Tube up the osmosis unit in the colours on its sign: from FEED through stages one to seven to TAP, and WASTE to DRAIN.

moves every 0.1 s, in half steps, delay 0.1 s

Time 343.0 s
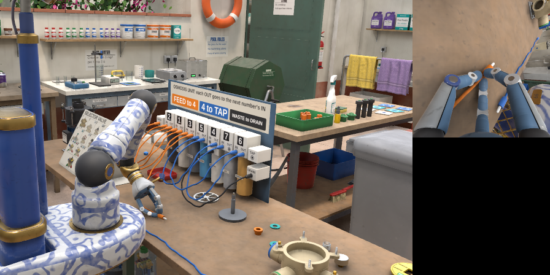C515 R459679643558564449465462414007t500493645i512506647m492509647e447572635

R502472496
R502448498
R500432500t500504498i495497497
R500428500
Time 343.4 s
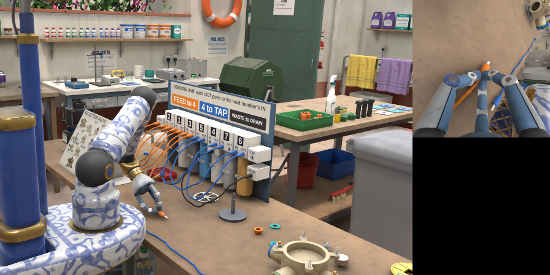C515 R459671643557564449466462414002t500492646i506504645m492508647e447564631

R500432500
R500446500
R500460500
R500478500
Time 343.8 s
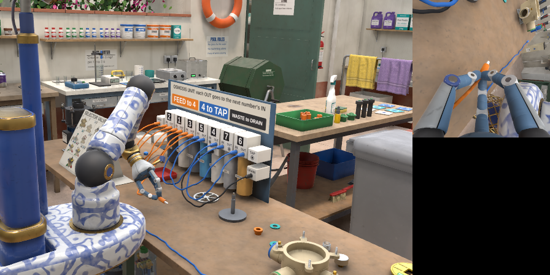C515 R459658643557564449466462414002t500492646i506504645m492508647e446556625

hold
Rt500503499i498499499m505494497
hold
hold
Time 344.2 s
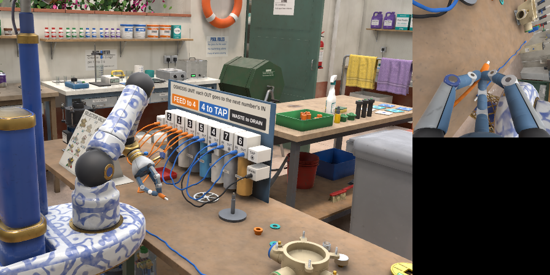C515 R459656643557564449466462414002t500491646i506504645m491508647e446556625

hold
hold
R506482500500496500500
R514462505498492498500
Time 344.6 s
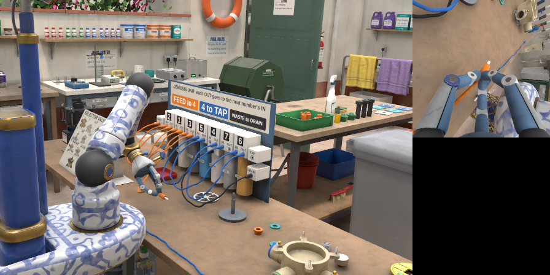C515 R459655643558564449467462414002t500491646i506504645m491508648e446555624

R521446516498484498500
R526440532498476498500
R530434550496466496500
R531430564497458492500
